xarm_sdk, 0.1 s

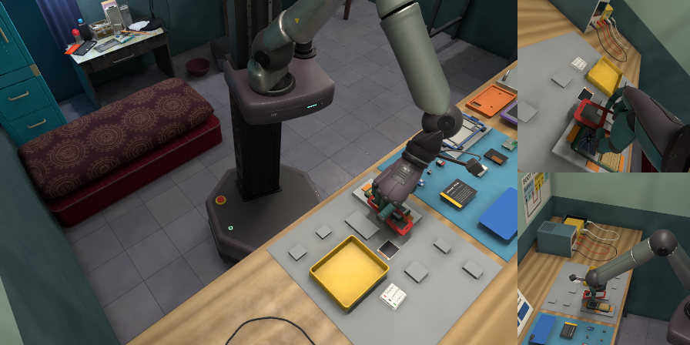R 540 111 850, 0 0 -100, 38 -93 0, 26, tips 16 19 108, 16 74 108, 6 45 63, -10 43 57, -22 41 52. Base. Camera 886 -327 1550, -62 21 -76, 34 94 -2
arm.set_servo_cartesian([539.9, 110.6, 850.3, 180.0, 0.2, 22.3])
arm.set_gripper_position(229)
arm.move_thumb(15.6, 18.6, 107.7)
arm.move_index(16.2, 74.1, 108.4)
arm.move_middle(6.4, 44.7, 63.4)
arm.move_ring(-10.5, 42.7, 56.8)
arm.move_little(-21.8, 41.4, 51.8)
base.move(0.0, 0.0, 0.0)

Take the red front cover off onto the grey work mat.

arm.set_servo_cartesian([599.2, 69.1, 851.4, 179.6, -0.1, 28.3])
arm.set_gripper_position(98)
arm.move_thumb(17.8, 36.6, 100.7)
arm.move_index(18.3, 58.4, 102.0)
arm.move_middle(6.4, 44.7, 63.3)
arm.move_ring(-10.7, 42.9, 56.6)
arm.move_little(-21.8, 41.4, 50.8)
base.move(-0.1, 0.0, 0.0)
